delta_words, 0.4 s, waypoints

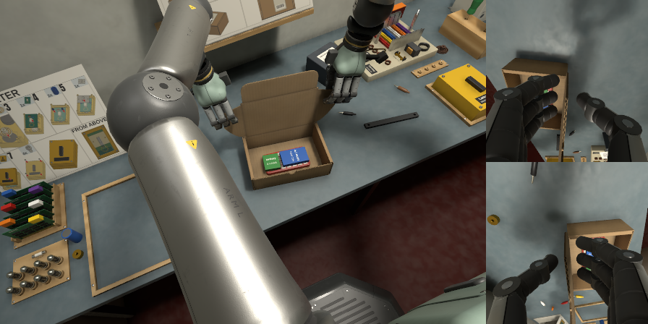R 184 581 552, -20 98 -6, 17 -2 -99, 23, tips 0 -21 145, 23 20 146, 0 20 146, -23 20 146. L -111 582 499, 20 98 0, -19 4 98, 24, tips 0 22 145, 23 -18 147, 0 -20 146, -23 -19 147. Base. Camera 763, -9 85 51, 99 11 0

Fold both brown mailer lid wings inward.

R left 5 down 1 near 1 tipaway 0 close 11t500506500i500494500m500494500r500495501 L right 4 down 1 away 1 tipaway 0 close 12t500495499i500507500m500507500r500507500 B500500500
